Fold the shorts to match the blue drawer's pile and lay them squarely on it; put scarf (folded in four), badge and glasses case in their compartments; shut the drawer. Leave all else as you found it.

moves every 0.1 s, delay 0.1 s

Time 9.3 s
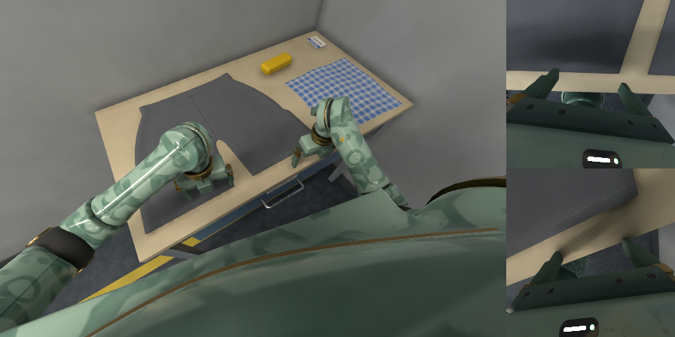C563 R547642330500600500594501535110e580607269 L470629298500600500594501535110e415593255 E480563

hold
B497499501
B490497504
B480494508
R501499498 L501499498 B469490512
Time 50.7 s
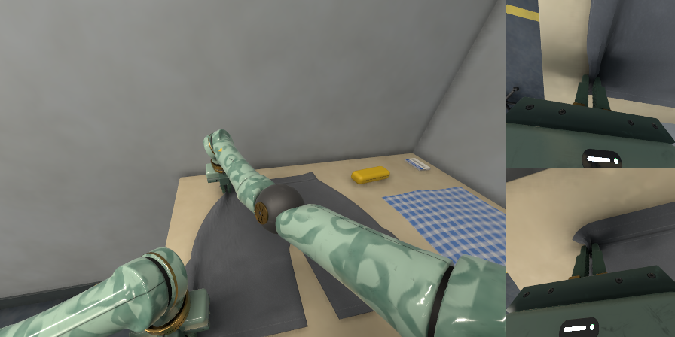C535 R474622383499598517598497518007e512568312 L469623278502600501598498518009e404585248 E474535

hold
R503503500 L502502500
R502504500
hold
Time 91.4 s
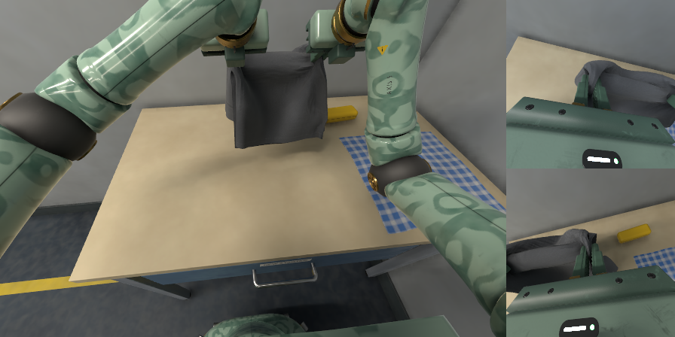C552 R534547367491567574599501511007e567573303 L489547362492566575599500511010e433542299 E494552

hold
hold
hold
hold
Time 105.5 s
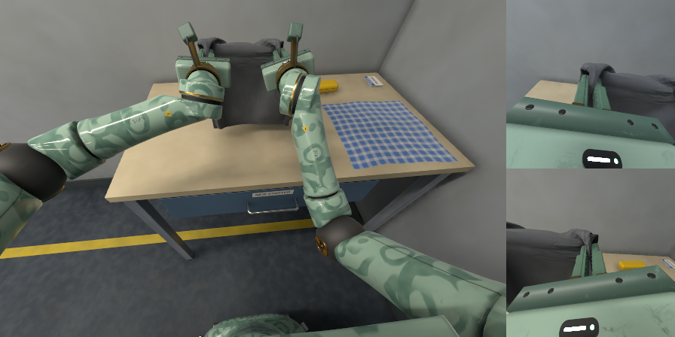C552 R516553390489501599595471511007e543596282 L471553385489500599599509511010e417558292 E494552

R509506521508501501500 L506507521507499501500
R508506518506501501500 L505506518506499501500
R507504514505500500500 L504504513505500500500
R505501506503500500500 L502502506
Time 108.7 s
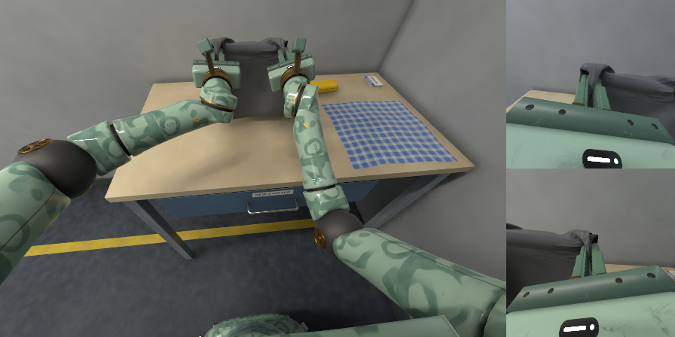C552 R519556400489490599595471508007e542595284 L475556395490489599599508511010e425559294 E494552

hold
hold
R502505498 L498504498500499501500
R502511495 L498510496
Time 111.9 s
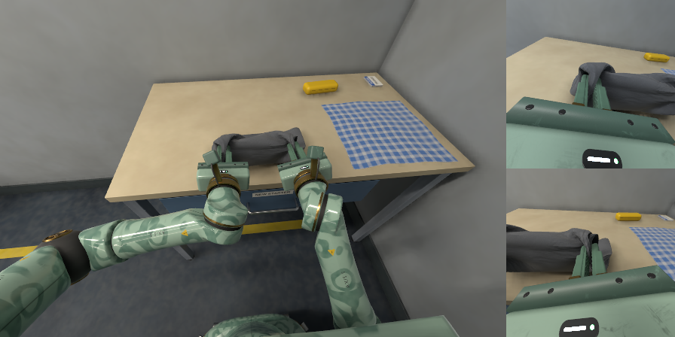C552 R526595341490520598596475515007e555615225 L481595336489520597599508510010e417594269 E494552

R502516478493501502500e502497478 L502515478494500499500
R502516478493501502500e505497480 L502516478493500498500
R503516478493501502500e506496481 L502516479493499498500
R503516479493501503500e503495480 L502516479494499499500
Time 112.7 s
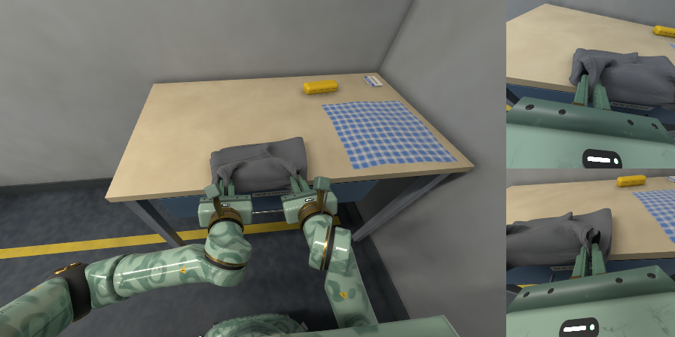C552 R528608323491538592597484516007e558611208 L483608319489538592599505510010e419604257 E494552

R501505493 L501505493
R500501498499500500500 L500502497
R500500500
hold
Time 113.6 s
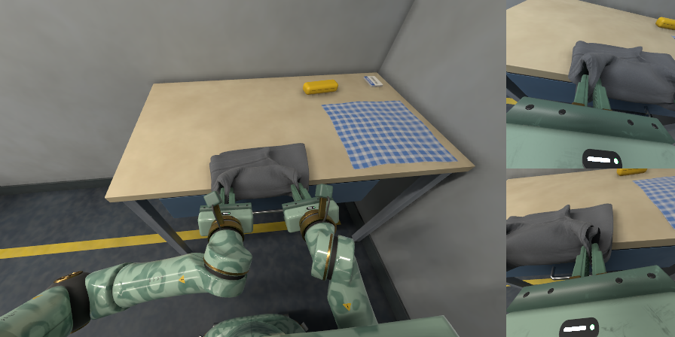C552 R528610321491540591598486516007e557611207 L483610316489540591599505510010e419603257 E494552

Le494477532
L500500500e496475532
Le499474531
L501499500499499499500e501473530
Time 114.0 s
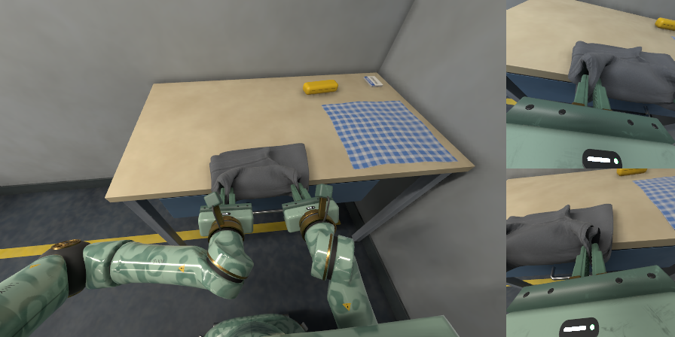C552 R528610321491540591598486516007e558611207 L483610316489540591599505509010e417593271 E494552

Le503473528
R501499500497500500500 L500499500497500500500e502478521
R501499500495500500500e502504511 L500499499495500500500e500487511
R500498501492501500500e499506517 L500498500491500499500
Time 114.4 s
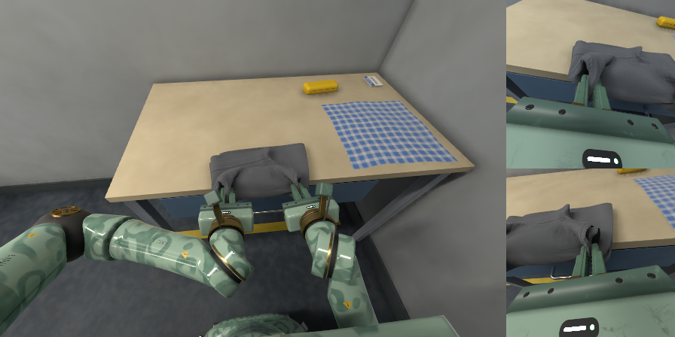C552 R528610321491544589598487517007e558611208 L483610316489543590599505510010e417584279 E494552

R500498501489501500500e497507523 L501497500489500498500
R500497500488501500500 L500497501488500498500
R500497500488501500500e496506528 L500497501488500498500
R501498500488501500500 L500497500489500498500
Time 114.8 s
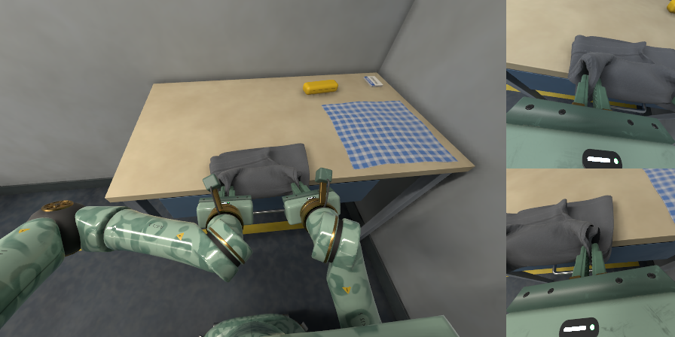C552 R528609321492558581598490517007e556614219 L483609317491558581600503509010e416582281 E494552

R501498500487501500500e497505533 L500497500489499498500
R500498500487501500500 L500498500488499498500
R500498501488502500500e492501531 L500498500488500498500e498493504
R500498501488502501500 L500498500489500498500
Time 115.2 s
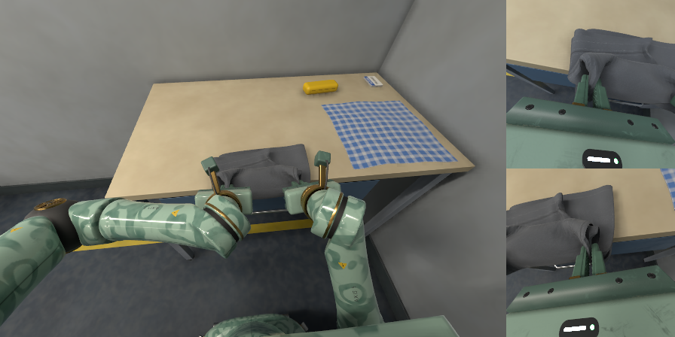C552 R528608322493571570598492517007e553615231 L483608317492571570600502509010e416580281 E494552

R500499500488503501500 L500498501488499498500
R500500500487503501500 L500498501488499498500
R500499500487503501500 L500498501488499498500
R500499500488503501500 L500499501489499498500
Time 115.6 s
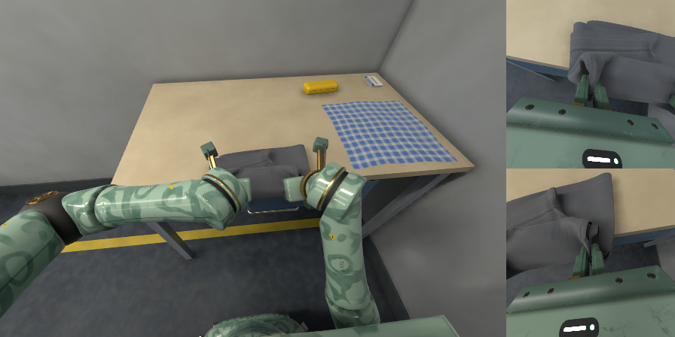C552 R528608322495582556599497514007e548614243 L483608317494582556599501510010e416578283 E494552

R500499500488503501500 L500498501489499498500
R500499500491502501500e490496516 L500498500490500498500
R499499500 L500499500492500499500
L500499499
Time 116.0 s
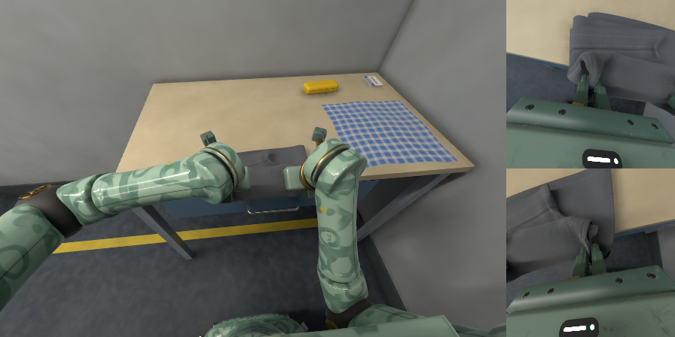C552 R528607322495588547599499512007e545612250 L483607318495590544599500511010e416575285 E494552

hold
L500499499500500500500
hold
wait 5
R500492502502499500500 L499493503502500500500
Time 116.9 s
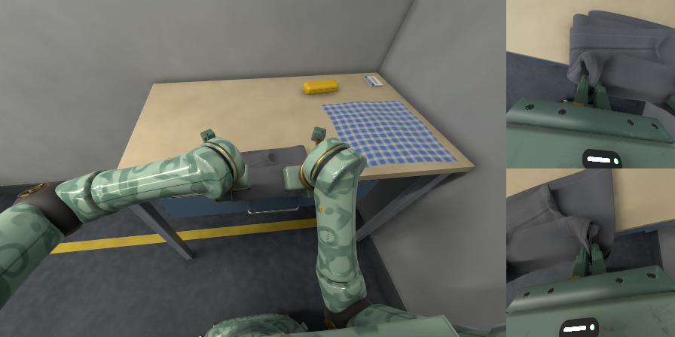C552 R528607322495588547599499512007e545612250 L483607318495590543599500511010e416575285 E494552

R499484506505499499500 L499484506505500501500
R499476509507498499500 L499476509508500502500
R499471511509497499500 L499471510510501502500
R499469511510497500500 L498469511511501502500
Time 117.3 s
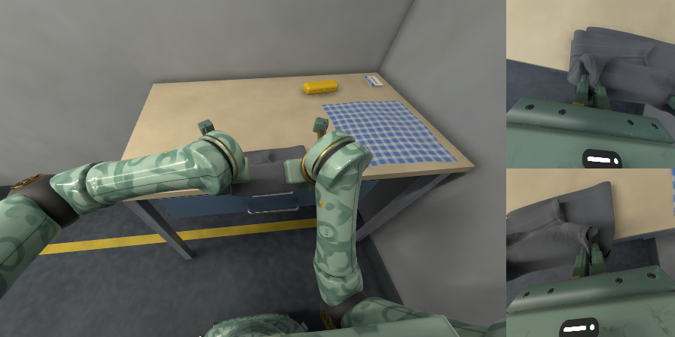C552 R528598326494584555599497515007e543611255 L482598321494585552599501510010e415569288 E494552

R499468512510498499500 L498467512512501502500
R498468513510498499500 L498467513512501502500
R498468513510497499500e503493520 L498469513511501502500e501488505
R499469514510498500500e505493522 L498470515510500502500e502490504
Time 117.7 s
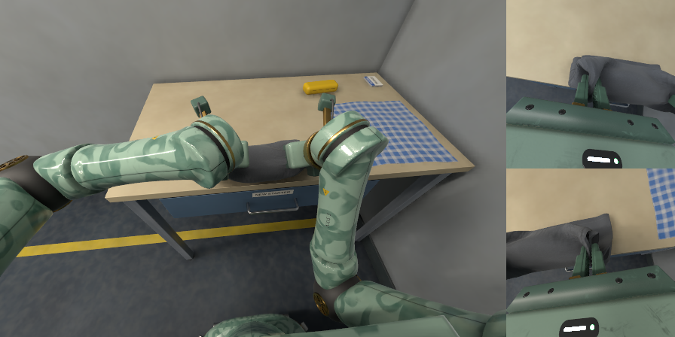C552 R527585332493575566598493518007e541608262 L481585327493575566600502509010e415562291 E494552

R499470516509499500500 L499471516509500501500
R498472518508499499500 L498471518508500501500
R498472518508499499500 L497472518508500501500
R499471518509499500500 L497471518509500502500
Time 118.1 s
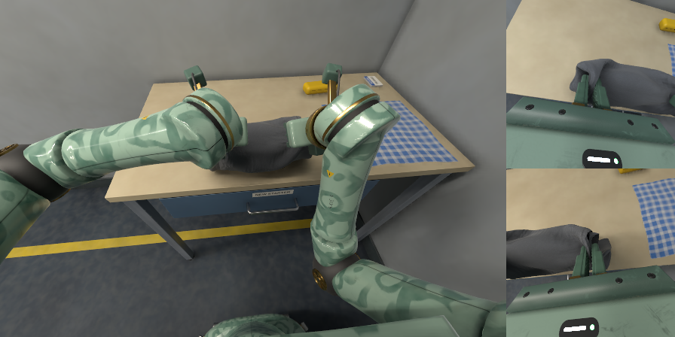C552 R526573339492566574598491518007e541603271 L481573335492566575600502509010e416558292 E494552

R499471518509499500500 L497471518509500502500
R498472519508499499500 L498473519508501501500
R498472519508499499500e500488517 L498473520508501501500
R498474520508499500500e500489515 L497474520508500501500
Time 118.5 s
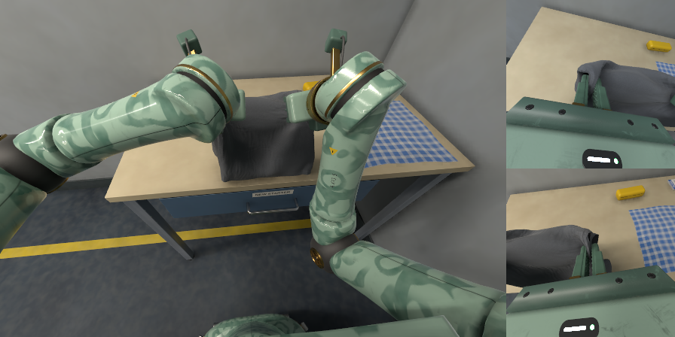C552 R525561348492557582598488519007e540598279 L480561343491557582600504508010e417554293 E494552

R499475522508499500500e498489513 L497475521508500501500
R498477523508500501500e496489511 L497477523507500501500
R498478524507500501500e503489514 L497478525507500501500
R498479525507500501500e508489515 L497479525507500501500
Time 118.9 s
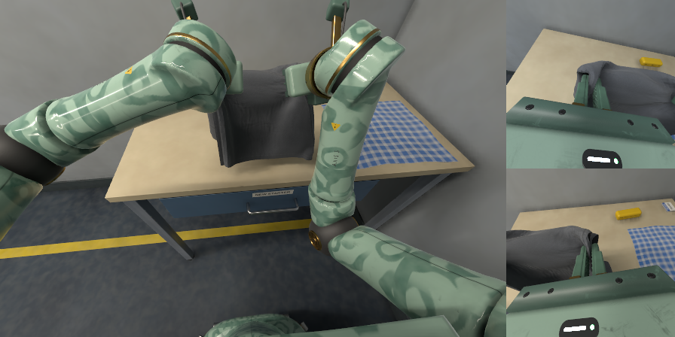C552 R524552358490548587598487518007e540592286 L478552353490548587600504509010e417550294 E494552

R499481526507500500500e504490512 L497482525507500501500
R498485526506500500500e497491508 L497485526506500500500
R497489527505500500500e494491506 L496489528504500500500
R497494529e495491506 L496494529503500501500
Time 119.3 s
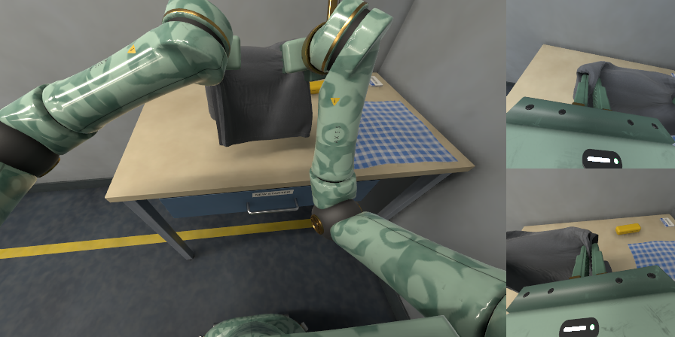C552 R523545370490541590598486517007e540588290 L477546365490542590599504510010e417546295 E494552

R498498530502500500500e496492506 L497498530
R498500530502500500500e496492505 L497500530502500500500
R498501530502500500500e496491505 L496500530
R497501530502500500500e496490506 L496500530502500500500
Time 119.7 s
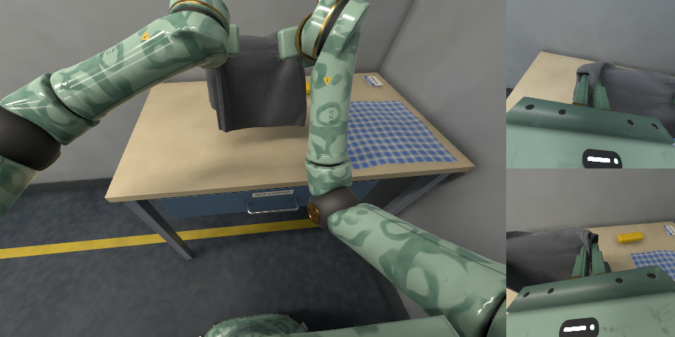C552 R521545383490539591598486517007e538583293 L476545378489540591599504510010e420544296 E494552

R497502531502500500500e497489507 L496501530
R498501531e498488508 L496502530502500500500
R498501529502500500500e499487508 L497501529
R498501524e499489507 L497500524502500500500
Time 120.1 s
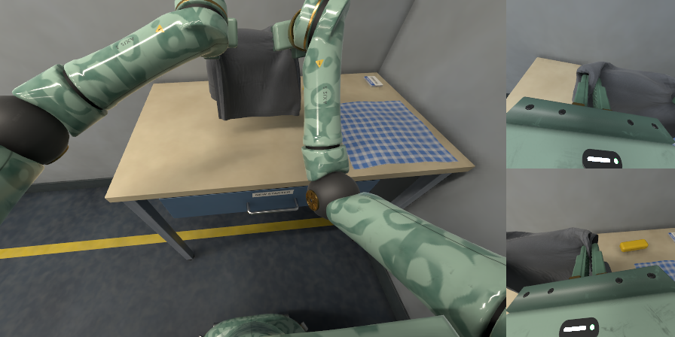C552 R520546396489537592598486517007e537577297 L474546392489538592599504510010e425542297 E494552

R499500518e499491505 L497500518
R500500509e500496503 L498501509
hold
hold
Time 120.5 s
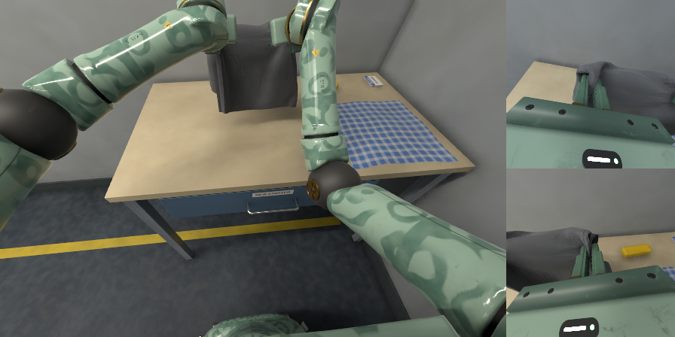C552 R519546401489537592598486517007e537574298 L474546397490537592599504510010e427541298 E494552

hold
L499499499
L499499499500500501500
hold
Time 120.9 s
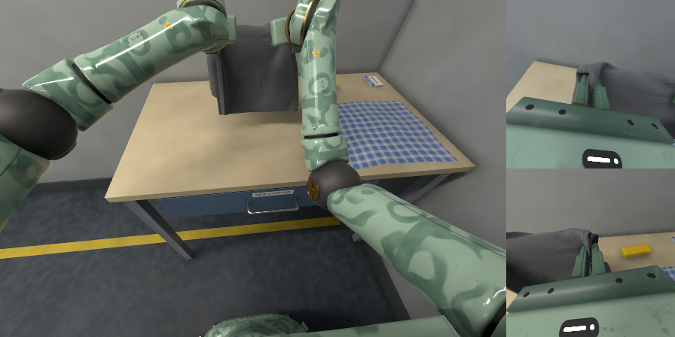C552 R519546401489537592598486517007e537575298 L474546397490537592599504509010e427541298 E494552

hold
R501504498501501500500 L500504499
R501510498 L500510498501500500500
R501517498501500500500 L500517498
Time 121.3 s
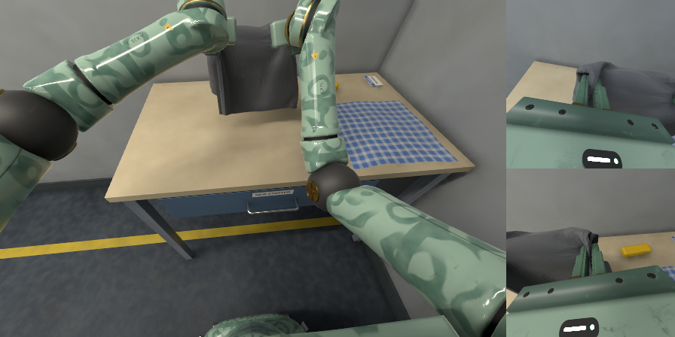C552 R519548401490536593598486516007e536576297 L474548396490536593599504509010e427542298 E494552

R501520498502500500500 L500521498502500501500
R501522496 L500522496
R501521494e502516488 L500521493
R501519491e503517487 L500520490501500500500
